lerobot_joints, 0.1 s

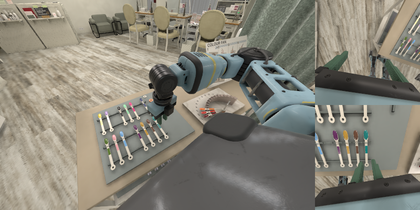R joints 120 56 -91 129 89 -91 68, 401 -230 102, -1 -2 -100, 9 -100 2, 24. L joints 146 59 -85 114 -67 108 -120, 423 287 300, 0 0 -100, 0 -100 0, 110. Torso joints 348. Base. Head -37 47. Camera 197 -49 488, 54 -41 -73, -61 -79 0
{"right_j1.pos": 120.3, "right_j2.pos": 55.9, "right_j3.pos": -90.7, "right_j4.pos": 129.0, "right_j5.pos": 89.0, "right_j6.pos": -90.7, "right_j7.pos": 68.0, "right_grip.pos": 22, "left_j1.pos": 145.8, "left_j2.pos": 59.1, "left_j3.pos": -85.1, "left_j4.pos": 114.4, "left_j5.pos": -66.9, "left_j6.pos": 107.8, "left_j7.pos": -120.5, "left_grip.pos": 100, "t1.pos": 347.6, "forward.pos": 0.0, "left.pos": 0.0, "turn_left.pos": 0.0, "pan.pos": -37.4, "tilt.pos": 47.0}

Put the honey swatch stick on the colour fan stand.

{"right_j1.pos": 119.5, "right_j2.pos": 47.1, "right_j3.pos": -92.4, "right_j4.pos": 125.4, "right_j5.pos": 86.9, "right_j6.pos": -88.6, "right_j7.pos": 81.3, "right_grip.pos": 22, "left_j1.pos": 146.3, "left_j2.pos": 58.9, "left_j3.pos": -84.8, "left_j4.pos": 114.1, "left_j5.pos": -66.6, "left_j6.pos": 108.2, "left_j7.pos": -120.4, "left_grip.pos": 100, "t1.pos": 343.9, "forward.pos": 0.0, "left.pos": 0.2, "turn_left.pos": 0.0, "pan.pos": -37.3, "tilt.pos": 47.0}
